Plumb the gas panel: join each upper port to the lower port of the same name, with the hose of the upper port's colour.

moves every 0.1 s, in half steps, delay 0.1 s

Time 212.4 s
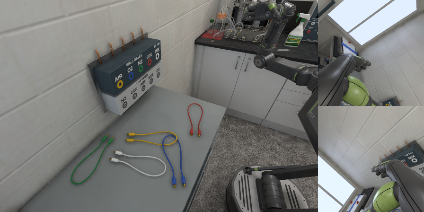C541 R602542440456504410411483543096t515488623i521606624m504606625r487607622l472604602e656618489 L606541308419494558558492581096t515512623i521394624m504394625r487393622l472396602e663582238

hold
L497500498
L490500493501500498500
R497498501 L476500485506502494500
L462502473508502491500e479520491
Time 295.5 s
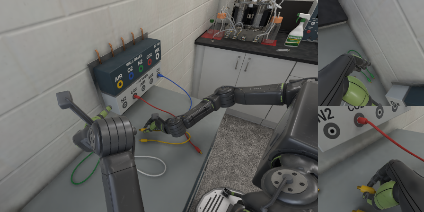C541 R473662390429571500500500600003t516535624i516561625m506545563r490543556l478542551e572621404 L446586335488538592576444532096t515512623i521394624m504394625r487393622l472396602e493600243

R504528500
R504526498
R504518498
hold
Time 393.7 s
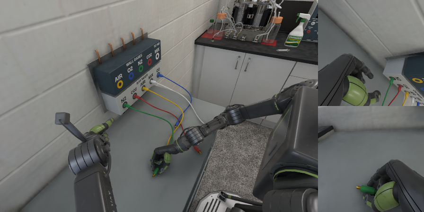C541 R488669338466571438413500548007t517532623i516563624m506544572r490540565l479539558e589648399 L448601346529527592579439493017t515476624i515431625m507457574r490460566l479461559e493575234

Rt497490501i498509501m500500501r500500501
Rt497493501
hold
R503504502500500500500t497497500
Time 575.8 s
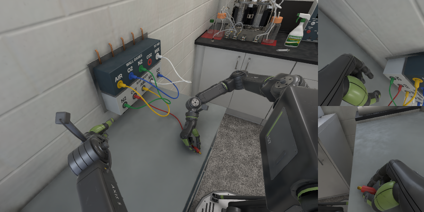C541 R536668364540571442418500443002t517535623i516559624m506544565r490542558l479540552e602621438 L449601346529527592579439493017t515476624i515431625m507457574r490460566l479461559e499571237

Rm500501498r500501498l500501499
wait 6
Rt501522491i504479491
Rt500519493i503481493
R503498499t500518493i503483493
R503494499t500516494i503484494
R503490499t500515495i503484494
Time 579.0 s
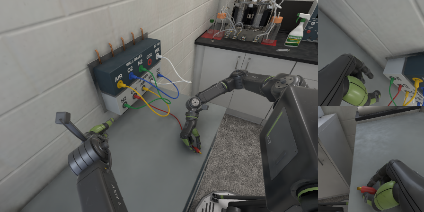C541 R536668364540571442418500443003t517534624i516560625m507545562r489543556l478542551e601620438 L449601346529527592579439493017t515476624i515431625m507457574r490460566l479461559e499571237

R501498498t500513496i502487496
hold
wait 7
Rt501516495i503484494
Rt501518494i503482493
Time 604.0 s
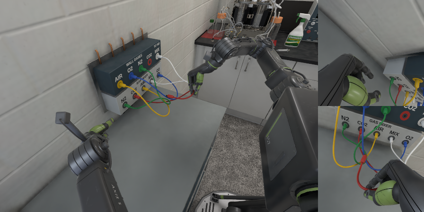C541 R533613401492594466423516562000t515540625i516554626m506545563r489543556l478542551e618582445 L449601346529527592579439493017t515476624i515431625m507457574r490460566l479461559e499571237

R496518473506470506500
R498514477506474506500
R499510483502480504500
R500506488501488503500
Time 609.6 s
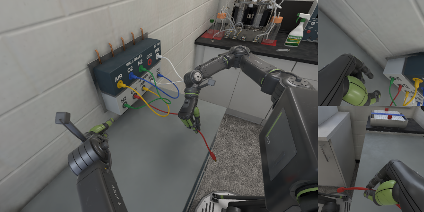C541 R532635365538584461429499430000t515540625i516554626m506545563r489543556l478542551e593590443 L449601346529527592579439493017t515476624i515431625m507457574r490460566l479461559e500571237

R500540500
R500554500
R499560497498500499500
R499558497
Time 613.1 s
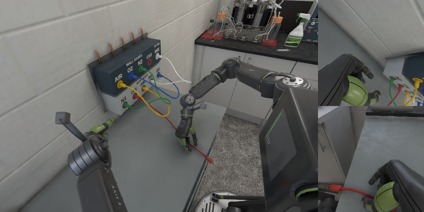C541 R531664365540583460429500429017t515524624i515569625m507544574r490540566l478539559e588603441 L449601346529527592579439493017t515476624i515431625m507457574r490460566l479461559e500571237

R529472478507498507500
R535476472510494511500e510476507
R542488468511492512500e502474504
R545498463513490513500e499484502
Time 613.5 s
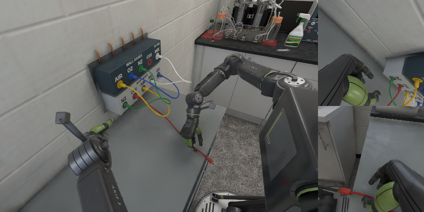C541 R537660361536587466431500428017t515524624i515569625m507544574r490540566l478539559e590599442 L449601346529527592579439493017t515476624i515431625m507457574r490460566l479461559e500571237

R542504465513492513500e497492501
R535506472511494512500
R526506481506494509500
R516502486503496507500 L503496499
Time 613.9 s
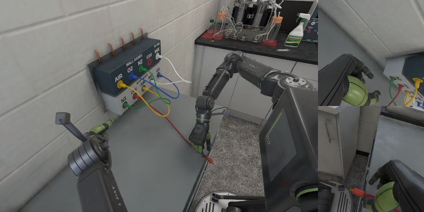C541 R545662355529593476435501424017t515524624i515569625m507544574r490540566l478539559e590597442 L449601346529527592579439493017t515476624i515431625m507457574r490460566l479461559e500571237

R509500494
hold
hold
hold
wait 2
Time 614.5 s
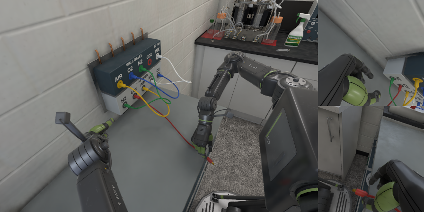C541 R546662354528593477436500423017t515524624i515569625m507544574r490540566l478539559e590597442 L449601346529527592579439493017t515476624i515431625m507457574r490460566l479461559e500571237

R503500499
R503502499
hold
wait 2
R502500497499502497500
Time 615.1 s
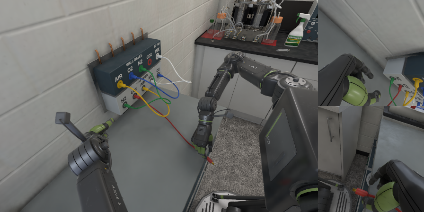C541 R546662354528593477436500423017t515524624i515569625m507544574r490540566l478539559e590597442 L449601346529527592579439493017t515476624i515431625m507457574r490460566l479461559e500571237

R505504496498504496500
R509512494496506495500
R510518492494508494500
R510522492493510493500
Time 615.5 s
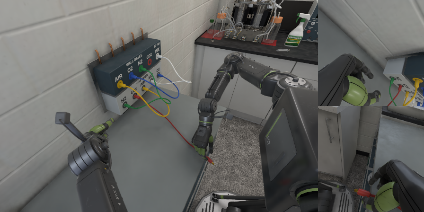C541 R547664353530592474434500425017t515524624i515569625m507544574r490540566l478539559e590598442 L449601346529527592579439493017t515476624i515431625m507457574r490460566l479461559e500571237

R509522494493510493500
R507520497
R503516499498502499500
R500512500
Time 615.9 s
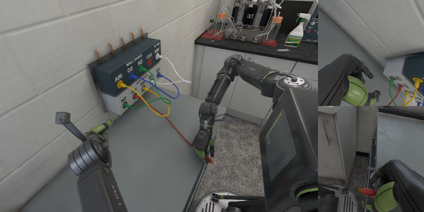C541 R548669352532589468430500429017t515525624i515569625m507544574r490540566l478539559e591602442 L449601346529527592579439493017t515476624i515431625m507457574r490460566l479461559e500571237

R500506500
R500502500
hold
hold
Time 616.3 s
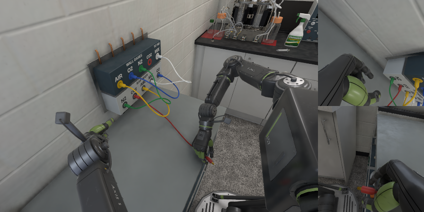C541 R548671352532589468430500429017t515525624i515569625m507544574r490540566l478539559e591602442 L449601346529527592579439493017t515476624i515431625m507457574r490460566l479461559e500571237

hold
Rt500504500i500496500
hold
Rt500504500i500496500
Rt500504500i500496500
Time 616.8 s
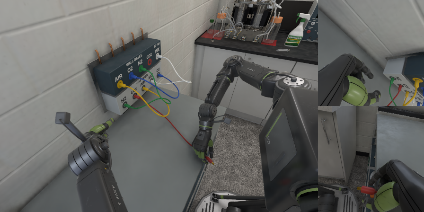C541 R548671352532589468430500429013t515527624i515567625m507544574r490540566l478539559e591602442 L449601346529527592579439493017t515476624i515431625m507457574r490460566l479461559e500571237

Ri500496500
Rt500503500i500496500
Rt500503500i500496500
Rt500504500i501496500
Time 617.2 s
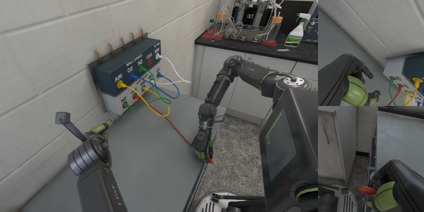C541 R548671352532589468430500429006t515532624i515562625m507544574r490540566l478539559e591602442 L449601346529527592579439493017t515476624i515431625m507457574r490460566l479461559e500571237

Rt500504500
Rt501506498i501493498m500500499r500500499
Rt501516495i502484494m500500497r500500497l501501498
Rt502522492i504477491l501501497
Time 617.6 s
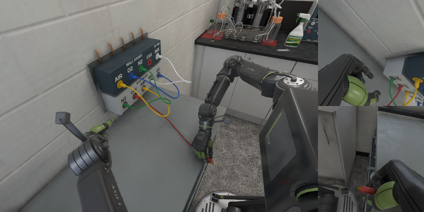C541 R548670352532589468430500429004t515533625i516560626m507544574r490540566l478539559e591602442 L449601346529527592579439493017t515476624i515431625m507457574r490460566l479461559e500571237

Rm500500497r500500497
Rm500500497r500500497l501500498
Rm500500497r500500497l500500498
Rm500500497r500500497l500500498
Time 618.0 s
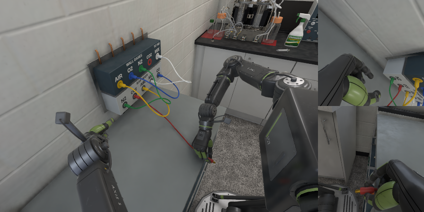C541 R548671352532589468430500429001t513534624i523556625m507544570r490540562l479540556e591602442 L449601346529527592579439493017t515476624i515431625m507457574r490460566l479461559e500571237

hold
Rt505522492m500500497r500501497l500501498
hold
Rm500500497r500501498l500501498
hold
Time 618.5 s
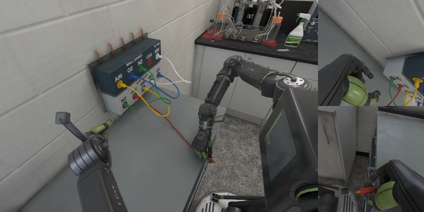C541 R548671352532589468430500429001t512534624i524556625m507544566r490541558l478541553e591602442 L449601346529527592579439493017t515476624i515431625m507457574r490460566l479461559e500571237

Rm500501498r500501498l500501498
hold
hold
R499490502497504498500
R497480505494508494500
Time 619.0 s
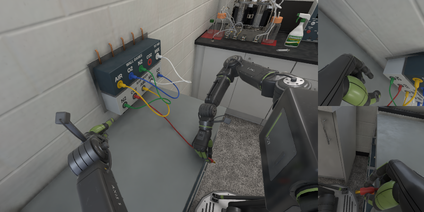C541 R548670352532589467429500430001t512534624i524556625m507545563r490542556l478542551e591602442 L449601346529527592579439493017t515476624i515431625m507457574r490460566l479461559e500571237

R491466513491512492500
R487454520488516490500
R483444530484524487500
R482440536483528486500e544476509
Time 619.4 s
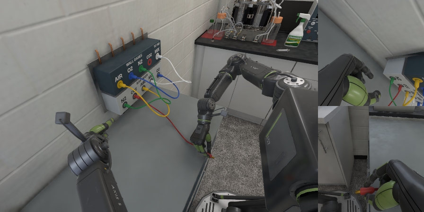C541 R545661356534583455421500439001t512534624i524556625m507545563r490542556l478542551e598599444 L449601346529527592579439493017t515476624i515431625m507457574r490460566l479461559e500571237

R481440540483530486500
R480442542485532486500
R482444543485532486500
R483444544484532487500
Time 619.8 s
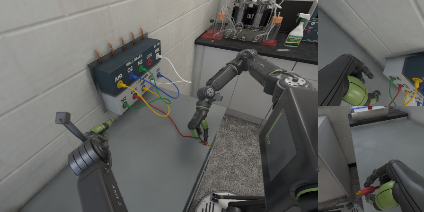C541 R541649363530574440410502457000t510536624i524556625m507545563r490542556l478542551e606596445 L449601346529527592579439493017t515476624i515431625m507457574r490460566l479461559e500571237

R485446545486534489500
R485448545488534490500
R490450546488534490500
R494452546488534490500
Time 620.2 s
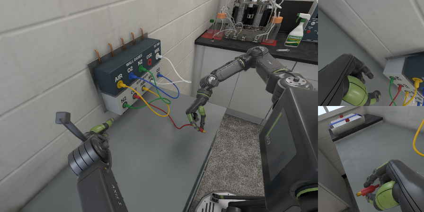C541 R536637374517564425402508484000t509536623i524556625m507545563r490542556l478542551e620592445 L449601346529527592579439493017t515476624i515431625m507457574r490460566l479461559e500571237

R496452547489534491500
R496452547489534491500
R498452547489536491500
R498454547491536492500
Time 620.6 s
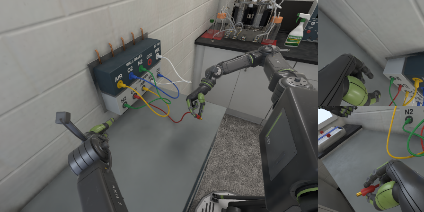C541 R535627383503558418401514506000t509537623i524556625m507545563r490542556l478542551e628590443 L449601346529527592579439493017t515476624i515431625m507457574r490460566l479461559e500571237

R497454546491536492500
R496454543491534492500
R496454543491536492500
R496456543490536493500
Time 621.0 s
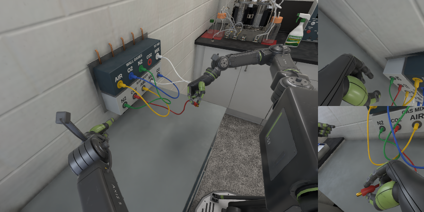C541 R533618394484552416407521531000t509537623i524556625m507545563r490542556l478542551e638589440 L449601346529527592579439493017t515476624i515431625m507457574r490460566l479461559e499571237

R496460540492536495500
R492462538492538495500
R492462535493538496500
R492462535493538496500
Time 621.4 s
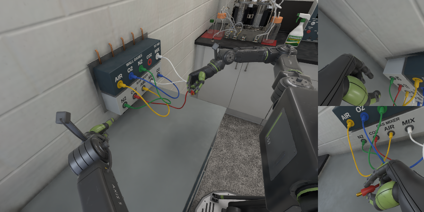C541 R531609403463548420420528553000t509537623i524556625m507545563r490542556l478542551e643589438 L449601346529527592579439493017t515476624i515431625m507457574r490460566l479461559e499571237

R492462535493538496500
R492462535492538497500
R493462533492538497500
R492464535493538496500
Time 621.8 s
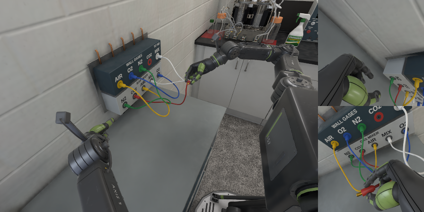C541 R528601411444546431439533572000t509537623i524556625m507545563r490542556l478542551e644588438 L449601346529527592579439493017t515476624i515431625m507457574r490460566l479461559e499571237

R487466535493538496500
R486472534492538495500
R481480533493538493500
R477486533494538494500
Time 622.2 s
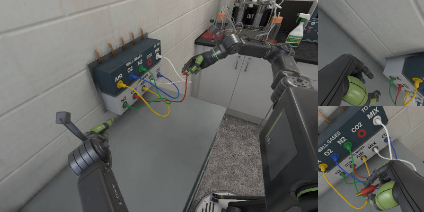C541 R524595420428545447463539584000t509537623i524556625m507545563r490542556l478542551e640588439 L449601346529527592579439493017t515476624i515431625m507457574r490460566l479461559e499571237

R474490533494538494500
R474492533494538494500
R472492532495538492500e439490513
R472492532495538492500e436482511
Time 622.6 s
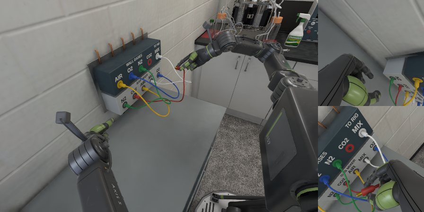C541 R518594429418547467489544589000t509537623i524556625m507545563r490542556l478542551e630587443 L449601346529527592579439493017t515476624i515431625m507457574r490460566l479461559e499571237

R471492534495538492500e434484510
R469494533494538491500
R468500532494538491500
R468502532495536490500
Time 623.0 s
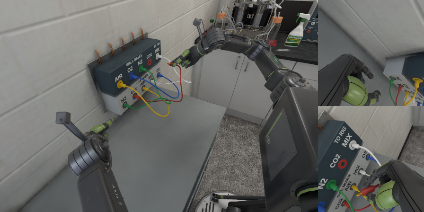C541 R511593437415551488517548586000t509537623i524556625m507545563r490542556l478542551e615584445 L449601346529527592579439493017t515476624i515431625m507457574r490460566l479461559e500571237

R465510532493534486500
R461514532492534483500
R459518531490532482500
R457518530490530482500
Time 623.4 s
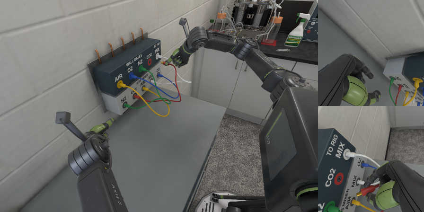C541 R503596445421561506543549576000t509537623i524556625m507545563r490542556l478542551e599581444 L449601346529527592579439493017t515476624i515431625m507457574r490460566l479461559e500571237

R459516531488530482500e424482477
R463510528486528484500
R470500521485524486500
R478498516486520489500
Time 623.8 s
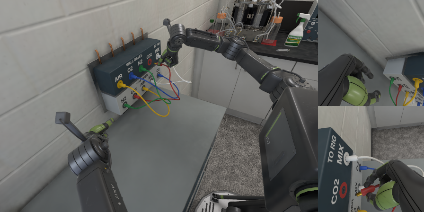C541 R494600453433573516566549557000t509537623i524556625m507545563r490542556l478542551e579577438 L449601346529527592579439493017t515476624i515431625m507457574r490460566l479461559e500571237

R486496510489514491500
R492494505493508496500
hold
hold
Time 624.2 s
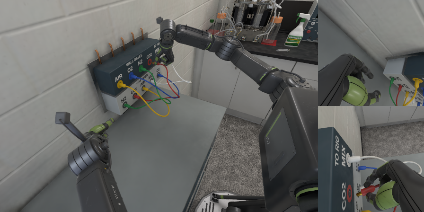C541 R491600455437576516572549549000t509537623i524556625m507545563r490542556l478542551e574576435 L449601346529527592579439493017t515476624i515431625m507457574r490460566l479461559e500571237

R503498499500500500500
hold
hold
R500498500499504497500
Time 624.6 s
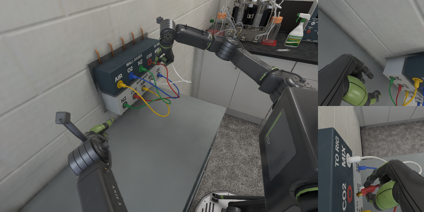C541 R491600455437576516572549549000t509537623i524556625m507545563r490542556l478542551e574576435 L449601346529527592579439493017t515476624i515431625m507457574r490460566l479461559e500571237

R497496501499508494500
R494496501497514493500t510519493i496480491m500500499r499501500
R493496500497518491500
R492496502497518491500
